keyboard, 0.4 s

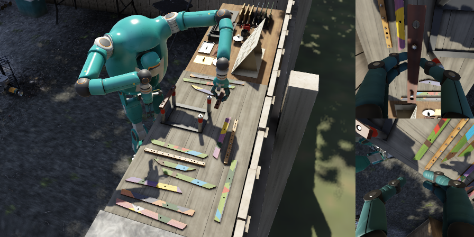R -185 1182 1305, 1 100 0, 30 0 -95, 32, tips 0 -25 145, 12 24 146, -12 24 146. L 219 1233 1475, 1 100 0, -94 1 35, 17, tips 0 16 144, 12 -18 146, -12 -19 146. Base. Camera 2134, -2 69 73, 100 2 0

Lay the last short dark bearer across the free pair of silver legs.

L> a66 r5 s44 x15
